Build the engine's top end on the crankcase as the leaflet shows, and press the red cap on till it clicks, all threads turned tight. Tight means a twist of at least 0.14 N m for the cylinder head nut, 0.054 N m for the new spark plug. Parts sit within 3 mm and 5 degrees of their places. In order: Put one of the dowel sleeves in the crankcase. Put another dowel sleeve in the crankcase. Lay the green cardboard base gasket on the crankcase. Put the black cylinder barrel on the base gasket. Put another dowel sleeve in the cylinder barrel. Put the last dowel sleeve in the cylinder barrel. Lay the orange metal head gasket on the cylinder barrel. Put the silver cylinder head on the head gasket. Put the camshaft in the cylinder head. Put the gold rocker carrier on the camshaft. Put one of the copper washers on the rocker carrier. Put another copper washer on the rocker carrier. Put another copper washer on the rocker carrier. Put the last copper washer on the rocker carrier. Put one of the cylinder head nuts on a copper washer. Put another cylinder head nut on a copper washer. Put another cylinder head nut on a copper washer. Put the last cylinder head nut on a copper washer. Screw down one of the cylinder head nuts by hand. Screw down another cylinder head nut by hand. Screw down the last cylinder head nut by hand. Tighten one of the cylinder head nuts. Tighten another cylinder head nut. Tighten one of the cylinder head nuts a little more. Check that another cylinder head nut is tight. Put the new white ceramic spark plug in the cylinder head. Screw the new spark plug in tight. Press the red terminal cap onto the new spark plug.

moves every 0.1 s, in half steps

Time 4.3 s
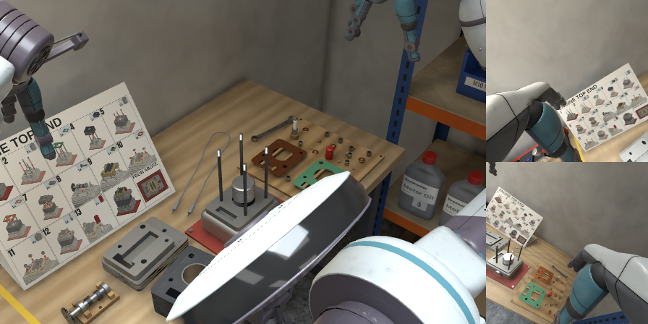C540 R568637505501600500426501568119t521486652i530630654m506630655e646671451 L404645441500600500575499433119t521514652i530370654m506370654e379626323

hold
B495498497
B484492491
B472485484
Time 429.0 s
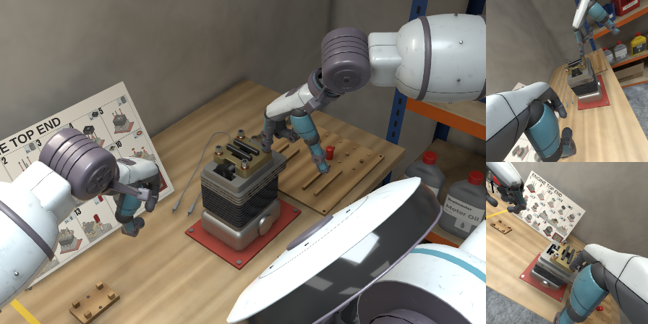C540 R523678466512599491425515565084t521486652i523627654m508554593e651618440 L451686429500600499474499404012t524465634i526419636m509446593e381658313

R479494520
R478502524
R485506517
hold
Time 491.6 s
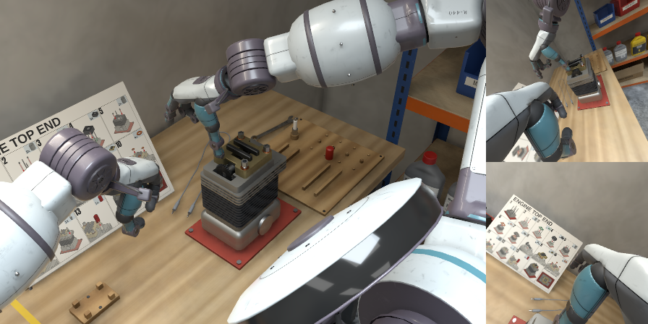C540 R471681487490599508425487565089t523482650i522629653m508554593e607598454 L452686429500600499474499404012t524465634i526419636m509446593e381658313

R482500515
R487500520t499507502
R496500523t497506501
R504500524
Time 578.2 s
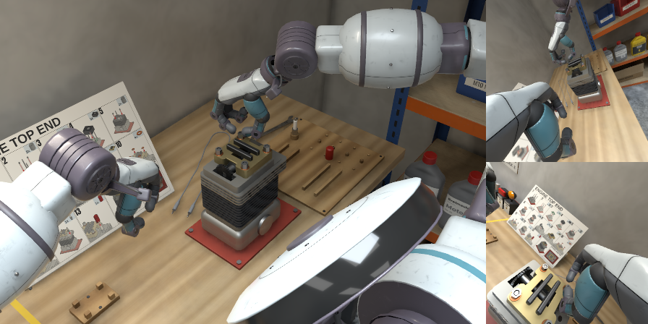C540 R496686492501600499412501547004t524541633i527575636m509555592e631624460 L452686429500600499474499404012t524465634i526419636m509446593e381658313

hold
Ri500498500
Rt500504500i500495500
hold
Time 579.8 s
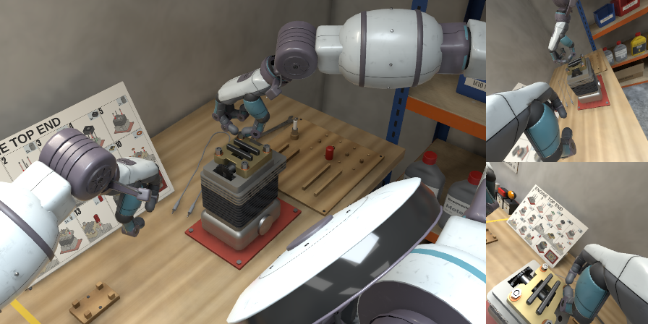C540 R496686492501600499412501547000t524542634i527570636m509554584e631624460 L452686429500600499474499404012t524465634i526419636m509446593e381658313

hold
Rm500500497
Rm500501498
hold
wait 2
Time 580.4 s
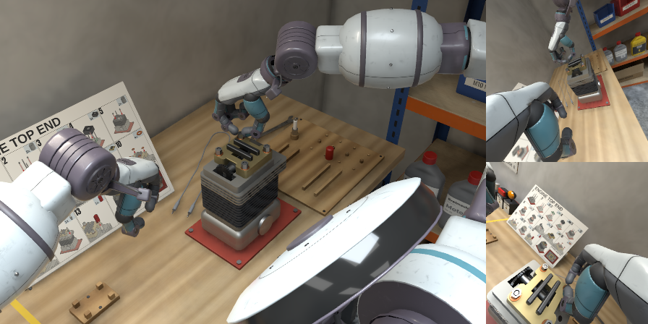C540 R496686492501600499412501547000t524542634i527570636m509555579e631624460 L452686429500600499474499404012t524465634i526419636m509446593e381658313

R505500505500510500500
R510500509500522502500
R510500509500530502500
R509502507500530500500
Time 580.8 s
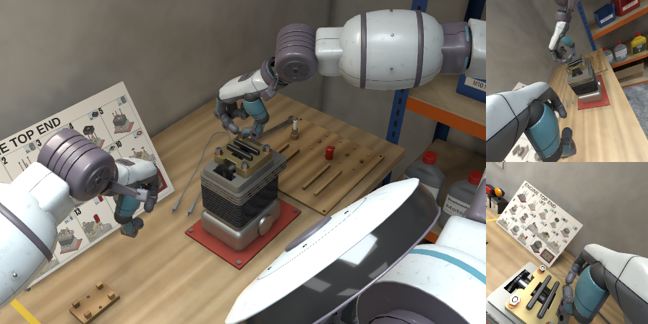C540 R497686493500600499417501555000t524543634i527570636m509555579e632622458 L451686429500600499474499404012t524465634i526419636m509446593e381658313

R507502505500520500500
hold
hold
R507502505500516500500
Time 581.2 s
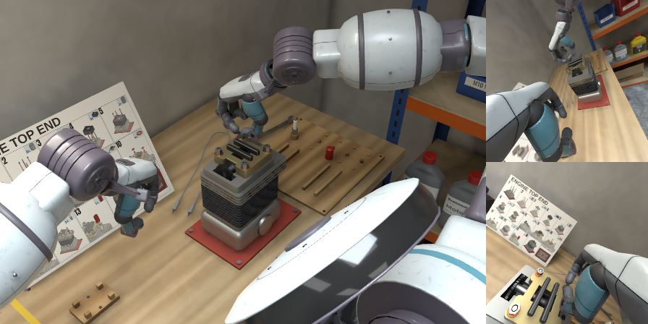C540 R497686493500600499423500564000t524543634i527570636m509555579e631619458 L451686429500600499474499404012t524465634i526419636m509446593e381658313

R509502505500530500500
R509502505500526498500
hold
hold
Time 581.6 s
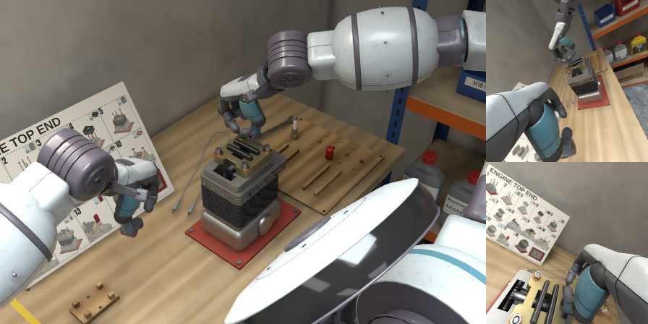C540 R497686493500600499433501575000t524543634i527570636m509555579e628614456 L451686429500600499474499404012t524465634i526419636m509446593e381658313

hold
R509502503500516500500
R509502503500530500500
R509502503500524500500
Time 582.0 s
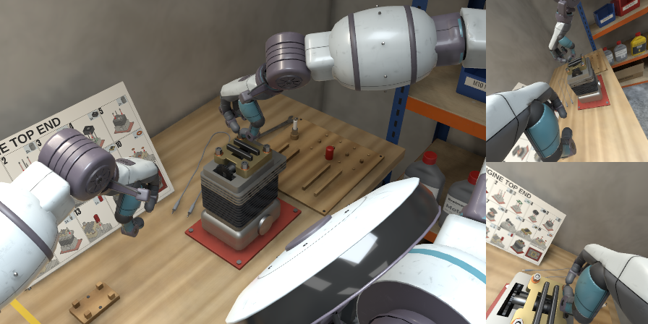C540 R497686493500600499441501581000t524543634i527570636m509555579e626611455 L451686429500600499474499404012t524465634i526419636m509446593e381658313

hold
hold
hold
R509502503500518500500
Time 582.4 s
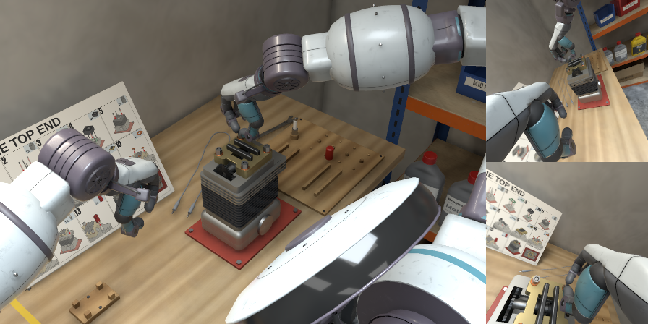C540 R497686493500600499444500583000t524543634i527570636m509555579e625610455 L451686429500600499474499404012t524465634i526419636m509446593e381658313

R508502501500530500500
R506502501500524500500
hold
R508502501500504500500
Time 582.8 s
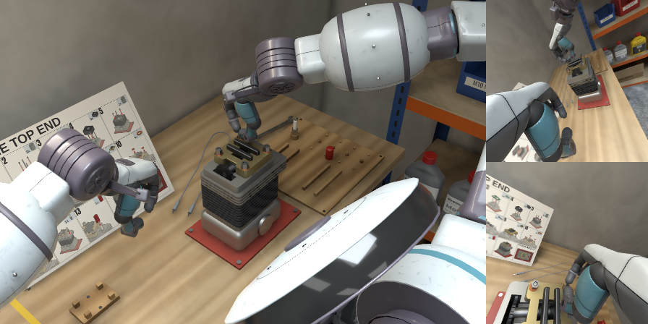C540 R497686493500600499456500590000t524543634i527570636m509555579e622606454 L451686429500600499474499404012t524465634i526419636m509446593e381658313

hold
hold
R508502501498518498500
R508504501498530498500
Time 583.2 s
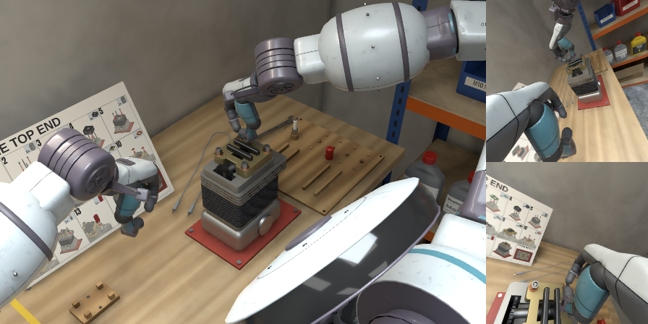C540 R497686493500600499460501592000t524543634i527570636m509555579e620604453 L451686430500600499474499404012t524465634i526419636m509446593e381658313

R506504499500524500500
hold
R508504501500504500500
hold
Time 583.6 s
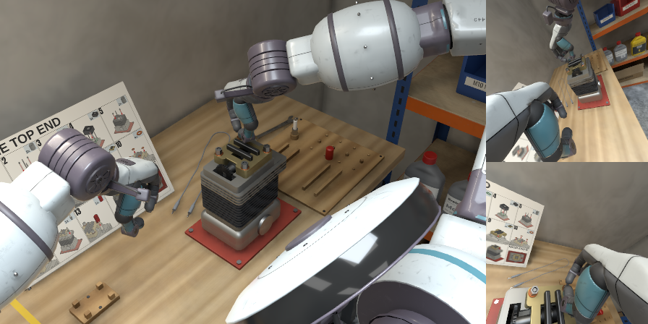C540 R497686493499600499469500595000t523543634i527570636m509555579e617601452 L451686430500600499474499404012t524465634i526419636m509446593e381658313

R502500500500500500500
hold
hold
hold
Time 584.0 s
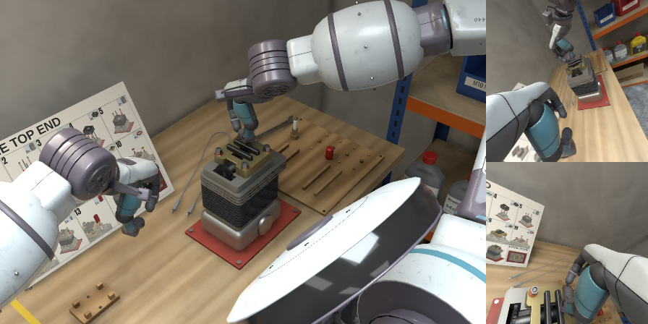C540 R497686493499600499469500595000t523543634i527570636m509555579e618601453 L451686430500600499474499404012t524465634i526419636m509446593e381658313

R500500500500500500500
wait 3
Rt503519490i504483489m500501499
Rt502509495i502491495
Rt500499500i500499500m500499500
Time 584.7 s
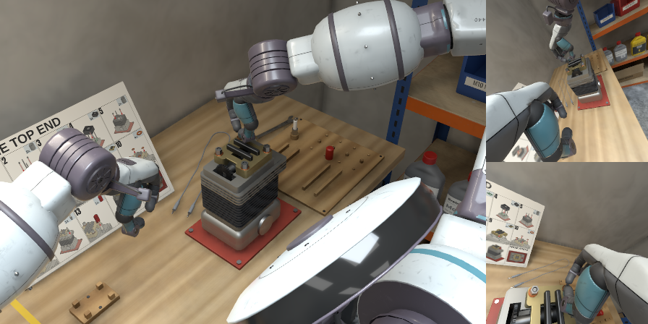C540 R497686493499600499468500595000t523542634i527570636m509556579e618602453 L452686430500600499474499404012t524465634i526419636m509446593e381658313

Ri500501500m500499501
Rt500499500
Rt500499500i500502500
Rt500497500i499505500m500500503
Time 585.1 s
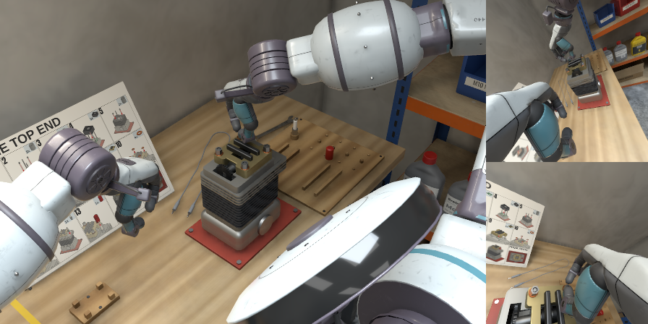C540 R497686493499600499468500595002t523541634i527571636m509555580e617601453 L451686430500600499474499404012t524465634i526419636m509446593e381658313

Rt501498499m500500507
Rt501500499i500503499m500499509
Ri500501499m500499509
hold
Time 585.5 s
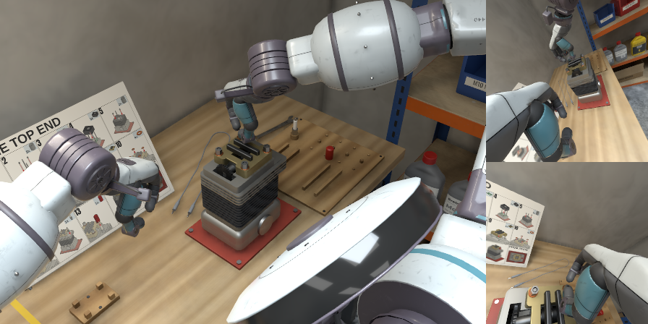C540 R497686493499600499469500595004t524541633i527575635m509554590e617601453 L451686430500600499474499404012t524465634i526419636m509446593e381658313

Rm499500504
hold
Rm500501501
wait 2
R502496500
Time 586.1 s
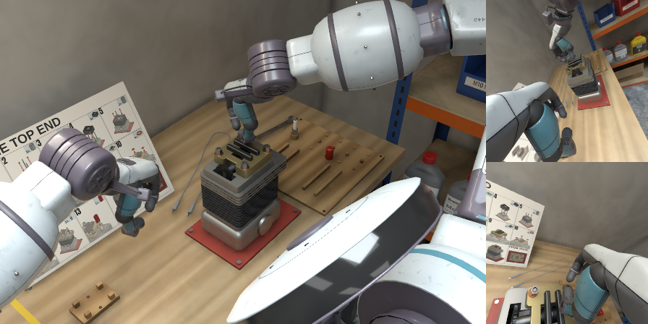C540 R497686493499600499469500595004t524541633i526576635m509555593e617601453 L451686430500600499474499404012t524465634i526419636m509446593e381658313

R506490499500502498500
R510488496500496498500
R513488492500482500500
R516492487500470500500
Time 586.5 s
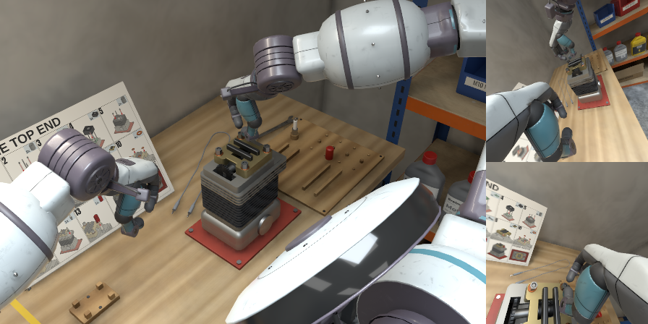C540 R499683492500600499461501592004t524541633i526576635m509555593e621603452 L451686429500600499474499404012t524465634i526419636m509446593e381658313

R520494487500464500500
R522498486500462500500
R522500484498460500500
R519500483498460500500
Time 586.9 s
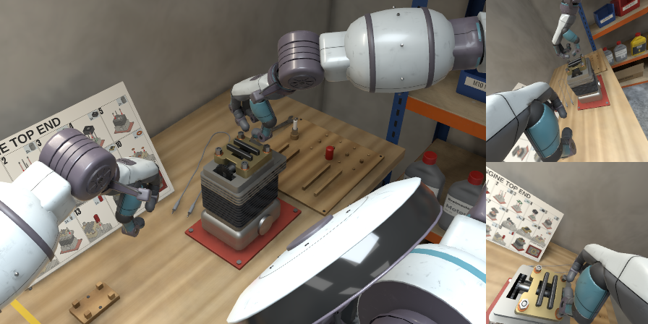C540 R503683488500600499437501578004t524541633i526576635m509555593e633614453 L452686430500600499474499404012t524465634i526419636m509446593e381658313

R520500485500460500500
R520498485500460500500
R522500484498460500500
R522498484498460500500
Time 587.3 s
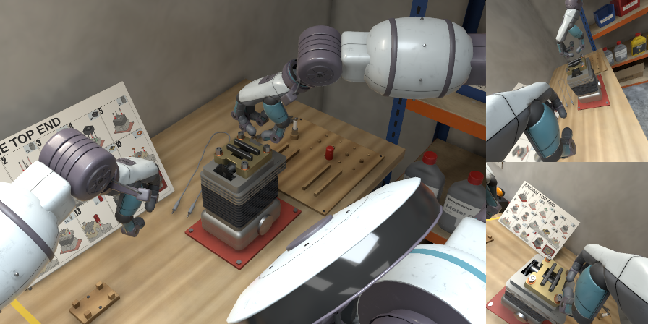C540 R508683485500600499418501557004t524541633i526576635m509555593e642628454 L451686429500600499474499404012t524465634i526419636m509446593e381658313

R520500485498460500500
R518498485500464500500
R514500489500472500500
R507500493500484500500
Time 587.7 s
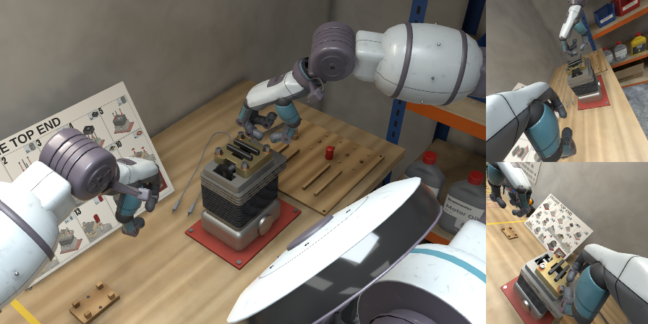C540 R511683482500600500407500536004t524541633i526576635m509555593e647641456 L452686430500600499474499404012t524465634i526419636m509446593e381658313

R502500498
hold
R500500500
hold
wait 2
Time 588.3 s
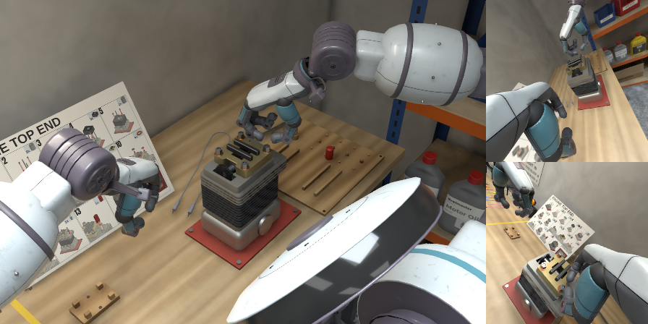C540 R511683482500600499406500535004t524541633i526576635m509555593e647642456 L451686430500600499474499404012t524465634i526419636m509446593e381658313

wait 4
R502508500
R502516500
R502518500
R500514500
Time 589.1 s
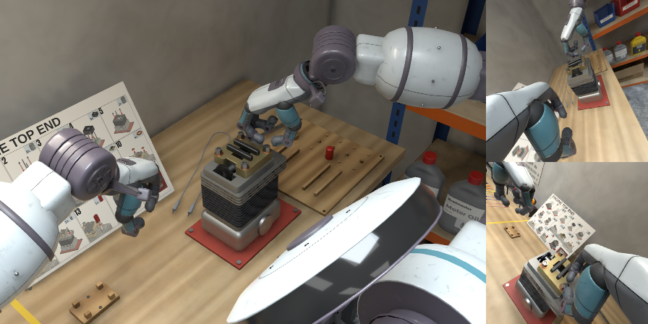C540 R511685482500600499406500535004t524541633i526576635m509555593e648643456 L452686430500600499474499404012t524465634i526419636m509446593e381658313

R500508498
hold
hold
hold
Rt500503500i500496500
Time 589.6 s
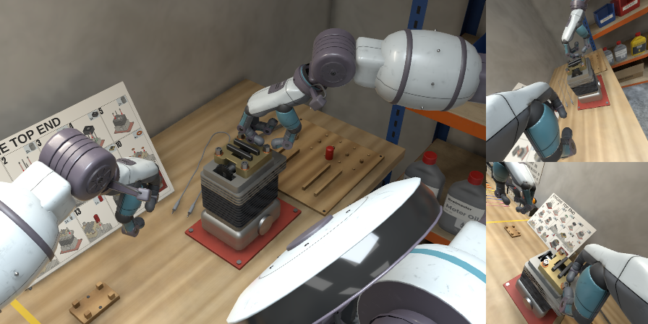C540 R511686482500600499406500535004t524541633i526575635m509555593e648644456 L451686430500600499474499404012t524465634i526419636m509446593e381658313

Rt500505500i500495500
Ri500495500
Rt500504500i500500499
Rt500503500i500500499
Rt501501499i501496498
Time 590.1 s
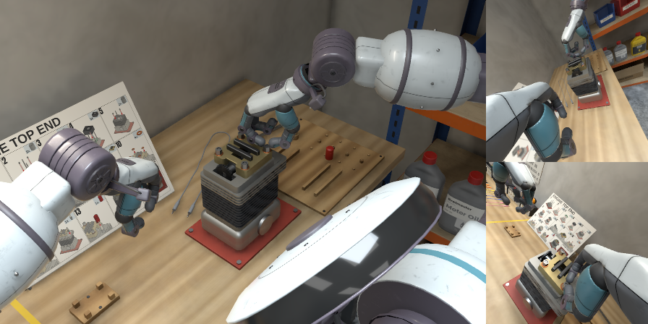C540 R511686482500600499406500535000t524546633i527573635m509555593e648644456 L451686430500600499474499404012t524465634i526419636m509446593e381658313

Rt501507496i502489495m500500497
Rt502513492i503483491m500499496
Rt502515491i503482490
Rt503516491i504482490m500500496
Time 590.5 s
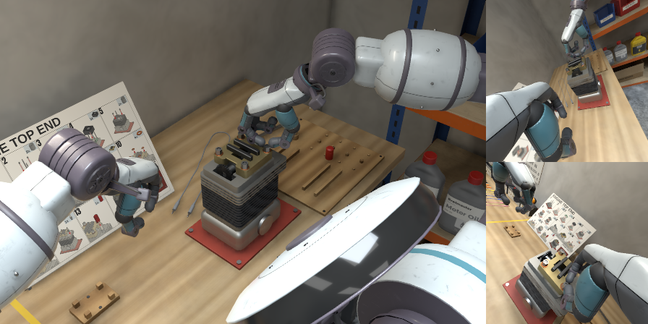C540 R511686482500600499406500535000t524546633i530572636m509554589e648644456 L451686430500600499474499404012t524465634i526419636m509446593e381658313

Rm500500496
Ri500482489m500500496
Rt502517490m500500496
hold
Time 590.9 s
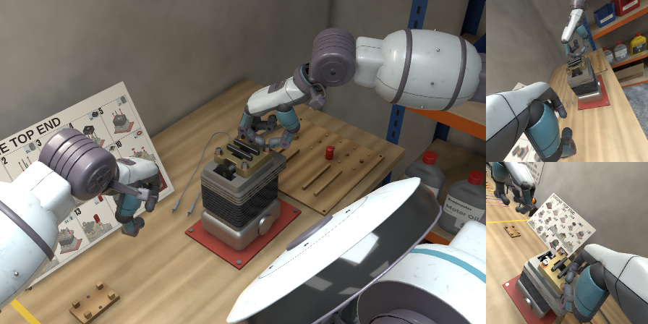C540 R511686482500600499406500535000t525546633i529572636m509554584e648644456 L451686430500600499474499404012t524465634i526419636m509446593e381658313

Rm500500496
hold
Rm500501497
hold
hold
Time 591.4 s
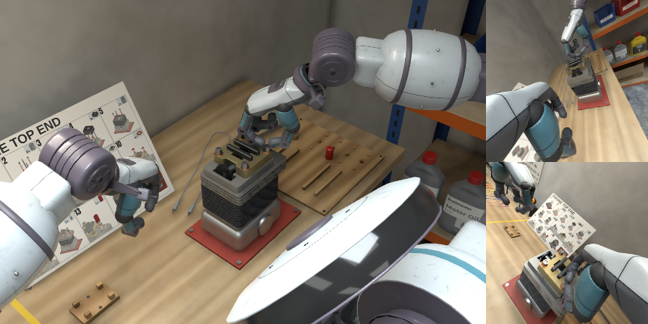C540 R511686482500600499406500535000t524546633i529572636m509555579e648644456 L451686430500600499474499404012t524465634i526419636m509446593e381658313

hold
R502502498500508498500
R502502498498522498500
R504502497500534500500
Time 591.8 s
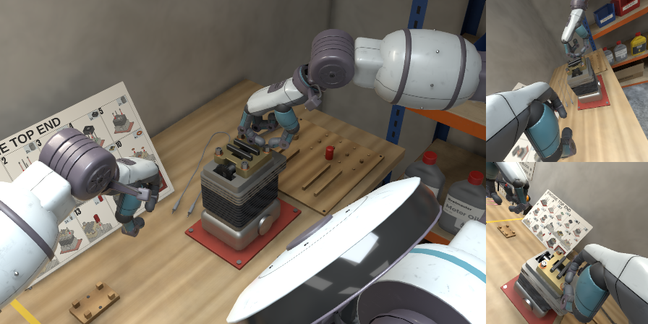C540 R511686482500600498410501544000t524546633i529572636m509555579e648642456 L451686430500600499474499404012t524465634i526419636m509446593e381658313

R504502497500540500500
R502502498500542500500
R502502498500542498500
R502502498500532500500
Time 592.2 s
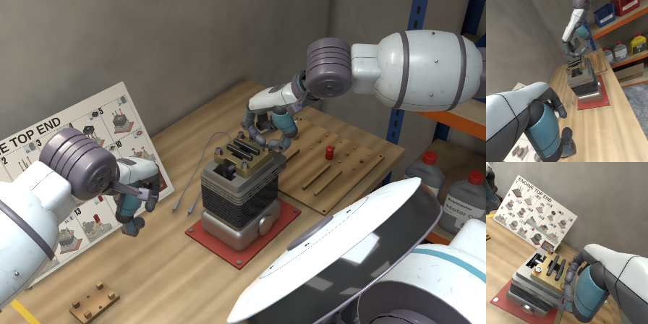C540 R512686482500600499427501568000t524546633i529572636m509555579e647635454 L452686430500600499474499404012t524465634i526419636m509446593e381658313

R500502498500516500500
hold
hold
hold
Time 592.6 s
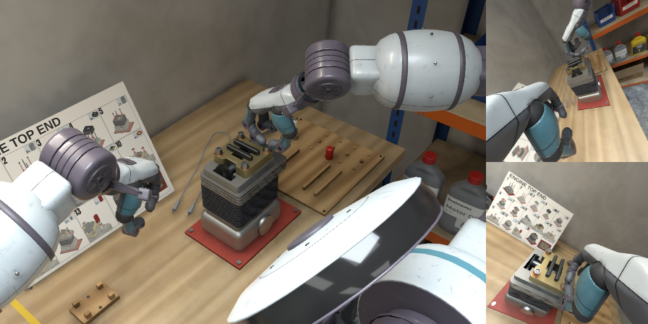C540 R512686482500600499430501571000t524546633i529572636m509555579e646633454 L452686430500600499474499404012t524465634i526419636m509446593e381658313

R500502498500516498500t504517490m500501499
R500502498500532498500
R499502496502540498500
R499502496500542500500
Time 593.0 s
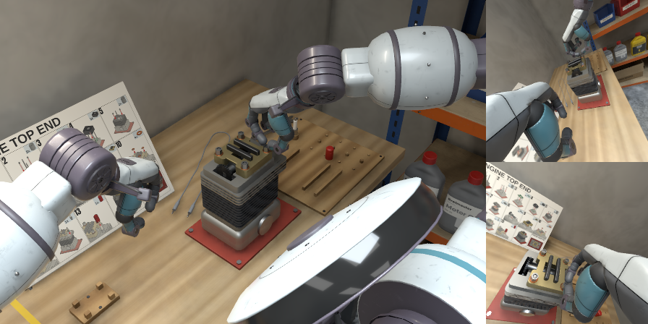C540 R512686481500600499446501584000t524546633i529572636m509556578e643625452 L452686430500600499474499404012t524465634i526419636m509446593e381658313

R499502496500542500500
R497502496500538500500
R498502498502524498500
hold
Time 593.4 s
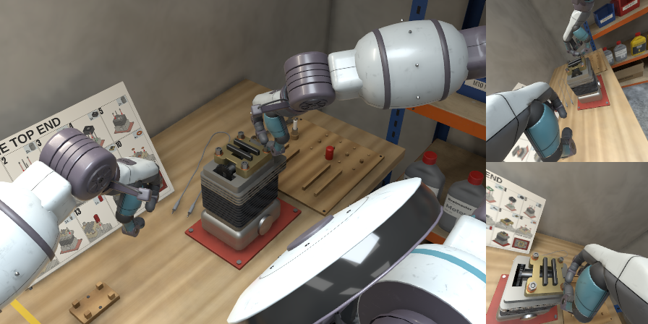C540 R512686481500600499466501594000t524546633i529572636m509556578e636614450 L452686429500600499474499404012t524465634i526419636m509446593e381658313

R498502500500502500500
hold
R496502499500502500500
R496502499500516498500
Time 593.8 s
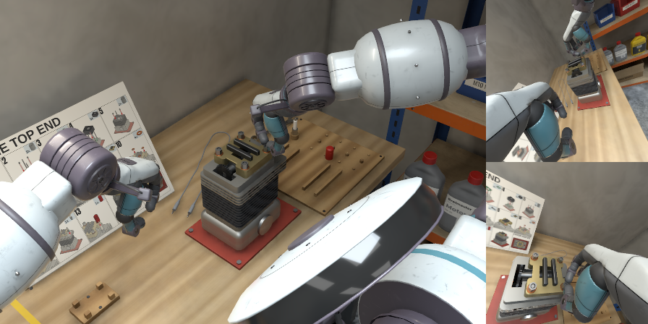C540 R512686481500600499468501595000t524546633i529572636m509556578e636613450 L452686430500600499474499404012t524465634i526419636m509446593e381658313

R496502499500530500500
R495504497500540500500
R495504497500542500500t505518490i501483490
R495504497498540498500
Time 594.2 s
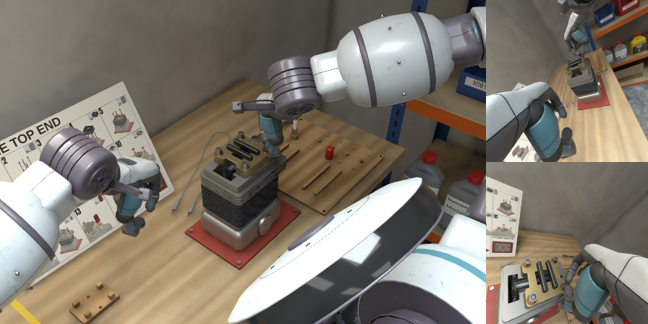C540 R513686481499600499495501600000t524546633i529572636m509556578e628603448 L452686429499600499474499404012t524465634i526419636m509446593e381658313

R495504497500538498500
R496504499500524498500
hold
hold
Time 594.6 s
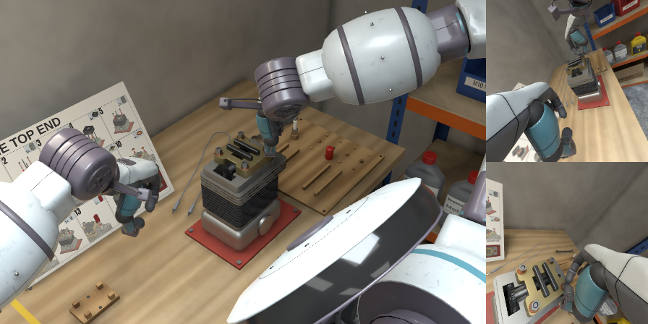C540 R513686481500600499509501600000t524546633i529572636m509556578e621597447 L452686429500600499474499404012t524465634i526419636m509446593e381658313

hold
R496504499500512500500
R494504499500522500500
R494504499500528498500
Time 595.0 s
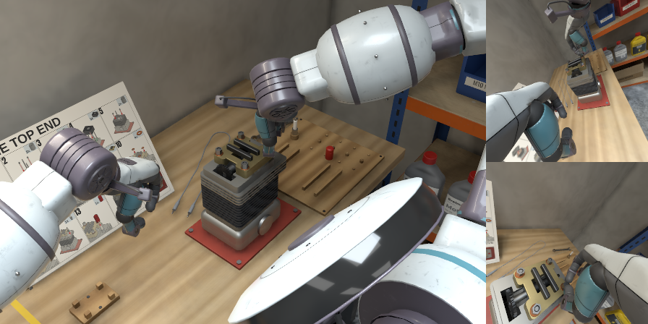C540 R513686480500600500519500598000t524546633i529572636m509556578e618595447 L452686429499600499474499404012t524465634i526419636m509446593e381658313

R494504499498528498500e460480503
R494504499498528500500e466498514
R496504499500526500500t506518489e474512525
R496504499500518500500
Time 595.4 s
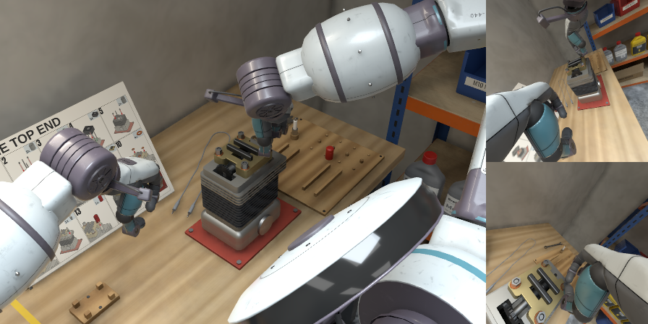C540 R513686480500600500537500593000t523546633i529572636m509556578e612594448 L452686430499600499474499404012t524465634i526419636m509446593e381658313

hold
hold
hold
R498500500500500500500
hold
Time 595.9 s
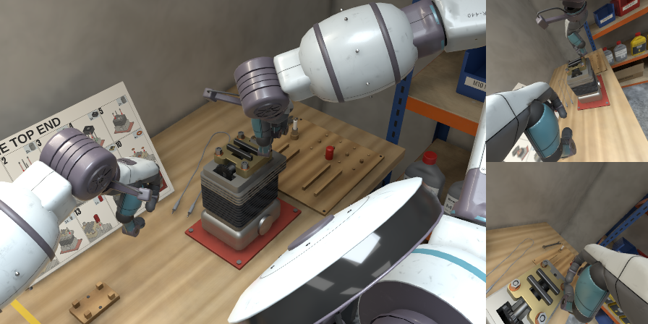C540 R513686480499600500538500592000t524546633i529572636m509556578e611594449 L452686429500600499474499404012t524465634i526419636m509446593e381658313

hold
hold
R500500500
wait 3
Rt507517489
Rt503509495i500492496
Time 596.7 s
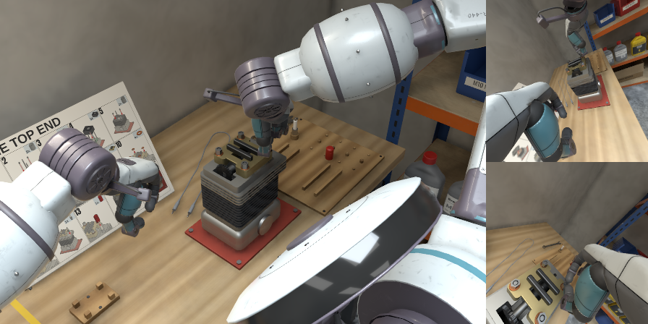C540 R513686480499600500538500592000t524545633i529572636m509556578e611594449 L451686430500600499474499404012t524465634i526419636m509446593e381658313

Rt499500500i500499500
Rt499499500i500501500
Rt500499500
Rt500498500i500502500
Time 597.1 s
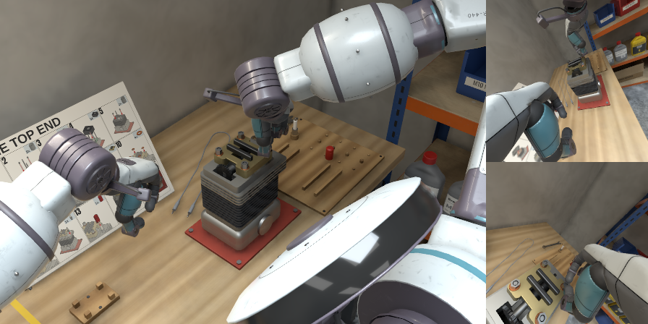C540 R513686480499600500538501592000t524545633i529572636m509556578e611594449 L451686430500600499474499404012t524465634i526419636m509446593e381658313

Rt500496500i499504500m500499505
Rt500497500m500499507
Ri498502499m500500507
Ri499500499m500500507
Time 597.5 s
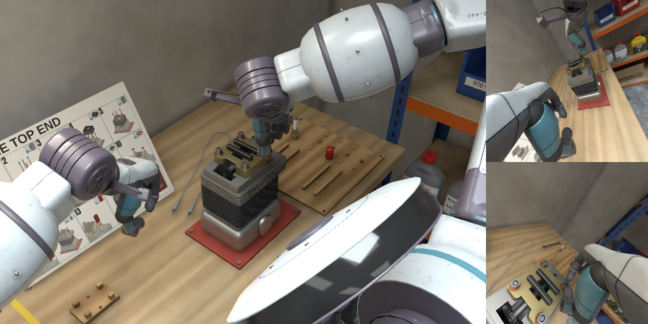C540 R513685480499600500538501592004t524542633i527576636m509555586e611594449 L451686430500600499474499404012t524465634i526419636m509446593e381658313

Rm500500507
Rm500499506
hold
hold
R498490500
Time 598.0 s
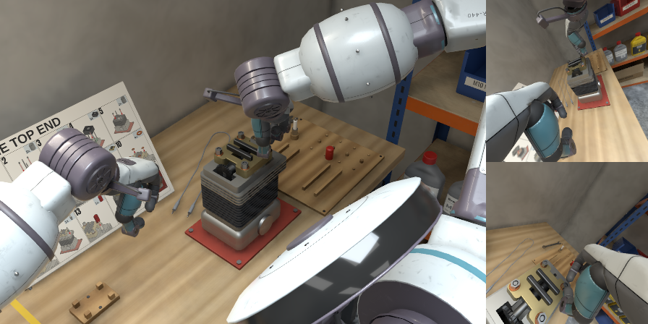C540 R513686480499600500538501592003t524541633i527576635m509554592e611594449 L451686430500600499474499404012t524465634i526419636m509446593e381658313

R496482501500496498500
R496486501500484498500
R498496500500472500500
R502502502500464502500
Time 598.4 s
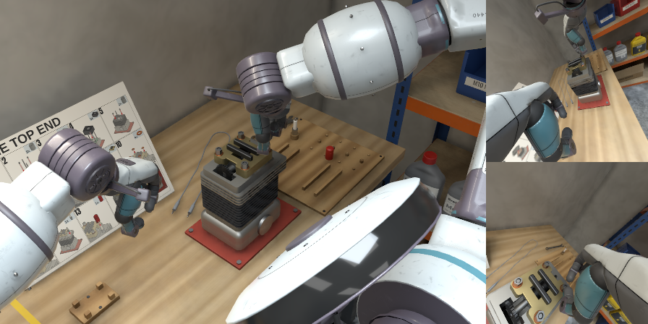C540 R512683480500600499528500596003t524541633i527576635m509554592e614595449 L451686429500600499474499404012t524465634i526419636m509446593e381658313

R503500504500462502500
R503500504500462500500
R500500502500462500500
R498500502500462500500
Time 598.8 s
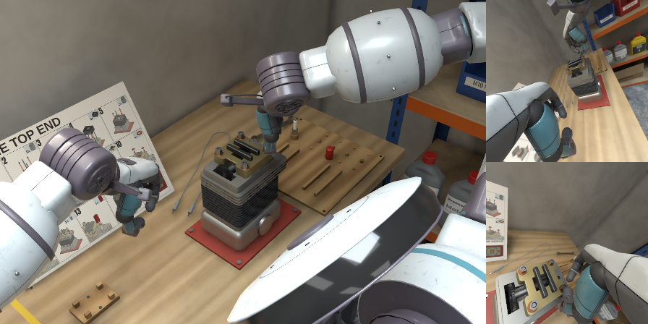C540 R512683481500600499501501600003t524541633i527576635m509554592e625604450 L452686430500600499474499404012t524465634i526419636m509446593e381658313

R500500502500462502500
R500500502500462502500
R502500502498462500500
R500500502500462500500
